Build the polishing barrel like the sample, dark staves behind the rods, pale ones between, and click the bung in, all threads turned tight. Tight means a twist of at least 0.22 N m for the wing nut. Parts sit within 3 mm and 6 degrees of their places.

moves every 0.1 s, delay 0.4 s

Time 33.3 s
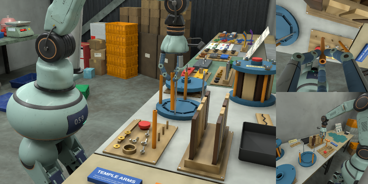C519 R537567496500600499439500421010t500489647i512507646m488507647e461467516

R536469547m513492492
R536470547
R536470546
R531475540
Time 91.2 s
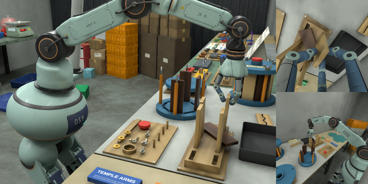C519 R584589486500600500593500464021t500482646i516509646m485509646e501509507

Ri496497500
Ri496497500
Ri495497500
R500497500i495496500
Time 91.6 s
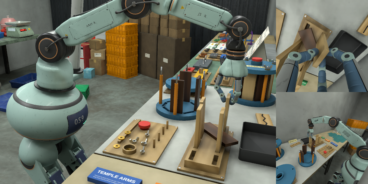C519 R584589486500600500593500464017t500482647i513508647m486508647e501509507

R500490500t500502499i498498498m502499499
R500480500t500516493i483489487m519489489
R499469501500498500500t500529482i469481470m533481473
R497468505500493500500t500536474i464476459m536478463
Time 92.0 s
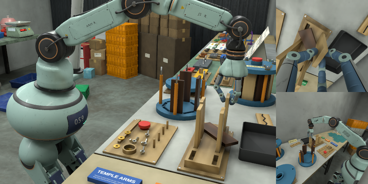C519 R584589486500600500593500464016t500480647i509506648m486509647e501509507

R495476510500486500500i467477461
R491487517500476500500t500534476i466477460
R487496524500466500500
R484501530501458500500m533479465
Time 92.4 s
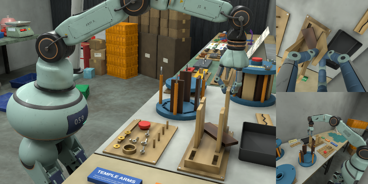C519 R583578487500600500595500469005t500484645i503505644m493505643e499505507

R481504534501453500500
R480504537500449500500
R480504537500448500500
R480504536501448501500
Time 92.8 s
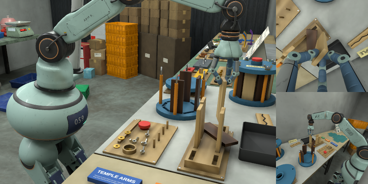C519 R579575495501600500600499507005t500484645i503506644m493505643e496498511

R480504536501448501500
R480504536501449500500
R481504535500451500500
R483503531500455500500
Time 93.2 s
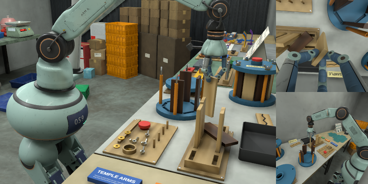C519 R569577513500600500560499580005t500484645i503506644m493505643e487486519

R486503526501462500500
R489504519501471500500
R492508514500480500500
R495511508500489500500
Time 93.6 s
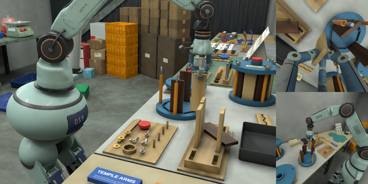C519 R562579526500600500499500600005t500484645i503506644m493505643e483481523

R498513503
R500511500
R500506500500500500500
R500501500
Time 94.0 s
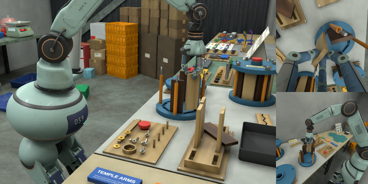C519 R558581534501600500461500592005t500484645i503506644m493505643e481479527

hold
hold
R500497500
R500495500
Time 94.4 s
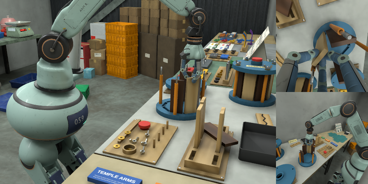C519 R557585534501600501459500591005t500484645i503506644m493505643e482480527

R500494500
R500495500
R500497500
R500498500
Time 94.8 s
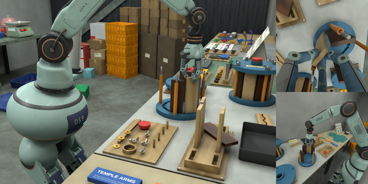C519 R558584534501600501460500591005t500484645i503506644m493505643e482480527

hold
hold
R499501501501498500500
R497501503501496499500
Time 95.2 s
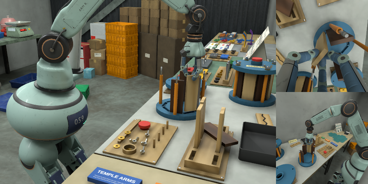C519 R557583534501600501460500591005t500484645i503506644m493505643e481479527

R496501503501496499500
R496501503501496499500
R498503502
R500505501
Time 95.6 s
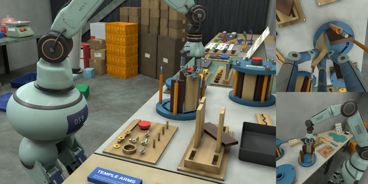C519 R557583535501600501458499591005t500484645i503506644m493505643e481479527

R500507500
R500508500
R500507500
R500505500
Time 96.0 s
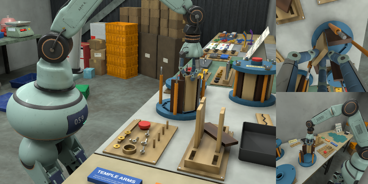C519 R556584536502600502454499589005t500484645i503506644m493505643e480478527

R500504500
R500504500
R500503500
hold
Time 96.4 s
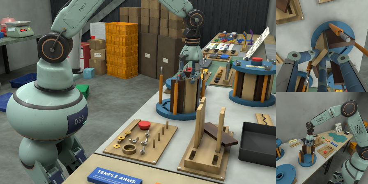C519 R556587536502600502454499589005t500484645i503506644m493505643e481479527

hold
Rt500518490i480486483m519488485
Rt500500499i499500500m501500500
Rt500498500i502501500m498501500
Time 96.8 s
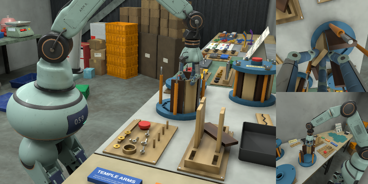C519 R556588536502600502454499589005t500484645i503506644m493505643e482480527

Rt500497500i503502500m497502500
Rt500495500i510504500m494503500
Rt500494501i512504501m493503502
Rt500496501i512503502m493503503
Rt500501501i507502502m495502503
Rm496501501
hold
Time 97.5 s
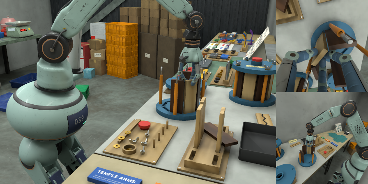C519 R556588536502600502454499589017t500478646i509509645m488508644e482480527

Ri501500500
hold
hold
hold
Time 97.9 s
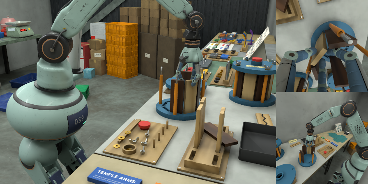C519 R556588536502600502454499589027t500477647i518511646m483510646e482480527

R500494500
R500486499
R500476497500503500500
R500471493500508500500t500497500i502501500m498502500
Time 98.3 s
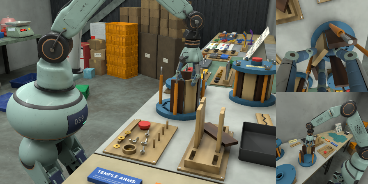C519 R556588536502600502454499589028t500478647i519511647m481511646e482480527

R501477485500518500500
R502486477500527501500t500498500
R502493468501537501500
R502496463501544501500
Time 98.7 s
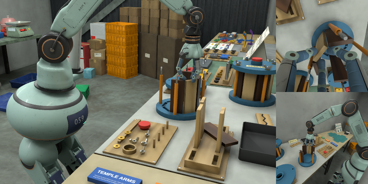C519 R556581535502600502457499590028t500478647i519511647m481511646e478477526

R502496460500547502500
R502496459500549502500
R502497459499548501500
R502496459499549501500
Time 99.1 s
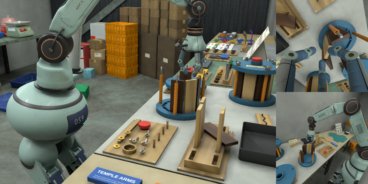C519 R557575526502600502493498600033t500475647i521512647m479512646e477476523

R502496459499549501500
R502496459499549501500
R502497459499549501500
R502497461500547501500
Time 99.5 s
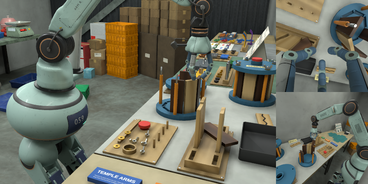C519 R558573506501600502567498574033t500475647i521512647m479512646e478478515

R502497466499541500500
R501499472499533500500
R501506480499524500500
R501515488500515500500
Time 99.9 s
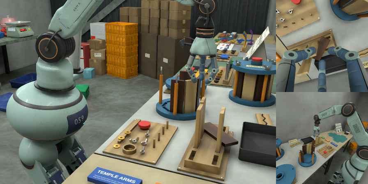C519 R558572490501600501598499520033t500475647i521512647m479512646e479480511

R501518495500507500500
R500516499
R500509501
R500503500
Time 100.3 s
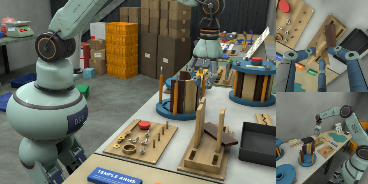C519 R559572478500600500595500469033t500475647i521512647m479512646e481483505

hold
hold
hold
R500505501
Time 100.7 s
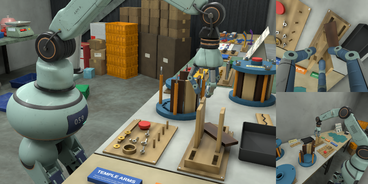C519 R559579477500600500593500463033t500475647i521512647m479512646e483485504

R500511501499499500500
R500518500
R500522500t500505500i496497500m503498500
R500520500
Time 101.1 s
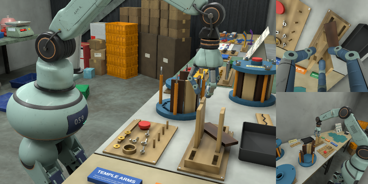C519 R559579476500600500593500463033t500475647i521512647m479512646e483485504

R500514500t500505500i496497500m504498500
R500506500t500505500i495498500m504498500
Rt500505500i495498500m504498500
Rt500505500i495497500m504497500
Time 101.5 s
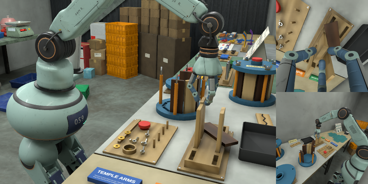C519 R559587477500600500593500464029t500478647i519511647m480512646e484487504

R500500500t500501500i500499500m504497500
Rt500500499m504497500
Rm505497500
Rt500503499i498498499m501499499
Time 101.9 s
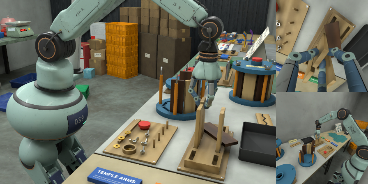C519 R559589477500600499593499464019t500483647i514509647m485510646e486488503

Rt500517492i480488488m517489489
R500499500t500530482i466480473m531481473
R500494500t500537472i462476459m537476459
R500487500i468477465m533477464
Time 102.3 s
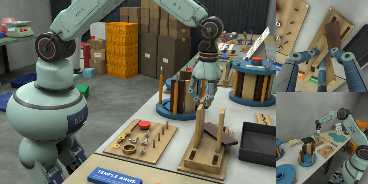C519 R559589477500600499593499464017t500482647i514509647m488508647e486488503

R500476502t500536473i468477464m533477463
R501467506500498501500t500535474
R502465517500495501500
R504468529500492500500
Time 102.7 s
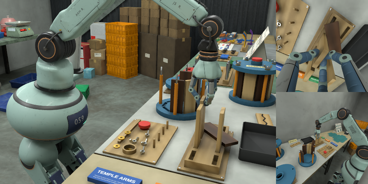C519 R559588477500600500593500464005t500485646i505507643m495507643e485488504

R505469542501489500500
R506468550501487500500
R507467553500486500500
R507468553500486500500
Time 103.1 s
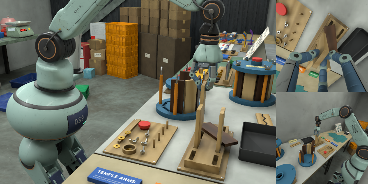C519 R560574482500600499595500469005t500486646i504507643m495507643e482484506

R507468552501486500500
R507468552501485500500
R507467554500485500500
R507467554500486500500
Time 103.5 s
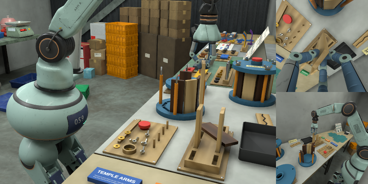C519 R562560503501600499599499488005t500486646i504507643m495507643e479479515

R507470553501486500500
R507473553501486500500
R507484552500486501500
R506498548500487500500
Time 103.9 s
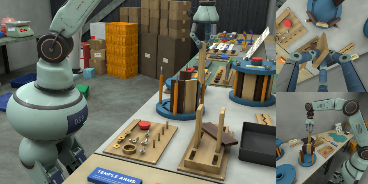C519 R565544529501600499599499512005t500486646i504507643m495507643e478477526

R505517538501489500500
R503533529501492500500
R502548518501495500500
R501558509
